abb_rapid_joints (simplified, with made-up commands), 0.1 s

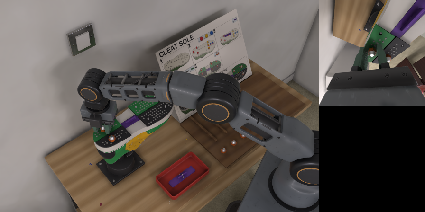R joints -16 53 51 0 76 -95, 644 164 227, 0 0 -100, -94 -35 0, 27. Torso joints 516. Camera 141 633 1118, 34 -54 -77, -85 -52 -1
MoveAbsJ [-15.7,52.8,51.1,0.0,75.9,-95.1], v10, fine, tool0;
g_MoveTo 26.7;
Set_torso [516.2];

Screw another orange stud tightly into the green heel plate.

MoveAbsJ [-15.7,52.8,51.1,0.1,75.9,-122.6], v10, fine, tool0;
